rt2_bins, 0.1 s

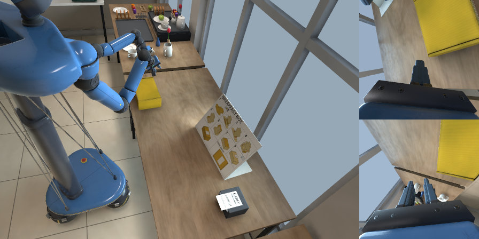R 653 -95 1025, 64 14 -75, -72 45 -53, 26. L 722 33 959, 6 -61 -79, -40 71 -58, 0. Base. Camera -327 -1016 1971, 56 39 -73, 65 -76 9

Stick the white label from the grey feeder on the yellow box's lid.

0 128 128 119 128 128 128 183 128 128 119 128 128 128 254 128 128 128
